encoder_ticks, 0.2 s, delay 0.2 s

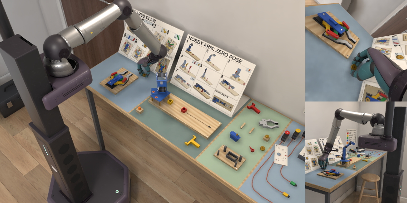R joints 5 83 -13 66 -120 -60 32, 554 -4 17, 0 0 -100, -8 100 0, 18, tips 15 28 124, 24 60 126, 6 60 125, -10 40 66, -21 39 60. Torso joints 862. Base. Camera -442 -1038 1248, 50 49 -72, 68 -74 -3
2103,2994,1901,2804,686,1367,2416,18,15,28,124,24,60,126,6,60,125,-10,40,66,-21,39,60,862,0,0,2048

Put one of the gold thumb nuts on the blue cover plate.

2103,2994,1901,2804,686,1367,2416,0,16,36,123,23,59,125,6,55,124,-10,40,63,-20,39,57,862,0,0,2048
